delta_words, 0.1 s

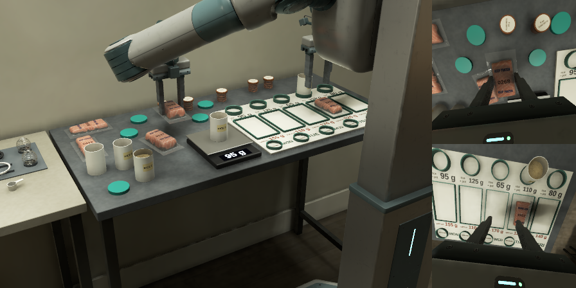R 345 632 1647, 0 100 0, 88 0 48, 68. L -156 679 1536, 0 100 0, 88 0 48, 57. Base. Camera 761, -1 47 88, 100 1 0

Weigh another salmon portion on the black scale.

R left 59 up 17 near 39 tipaway 0 open 4 L left 51 up 25 near 28 tipaway 0 close 27 B500500500
